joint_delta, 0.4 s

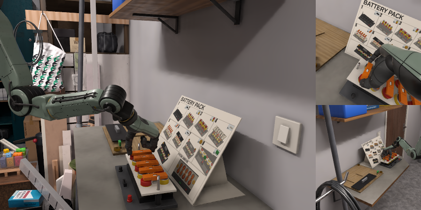R joints 79 20 82 35 -83 -33, 323 -514 95, 18 24 -95, 78 -62 -1, 46, tips 19 12 149, 19 101 150, 8 52 81, -14 50 71. Torso joints 790. Base. Camera -422 -1006 453, 85 49 -20, 50 -87 2

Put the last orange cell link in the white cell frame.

R500500501500500500501t500499500i500501500m500500501r500500500
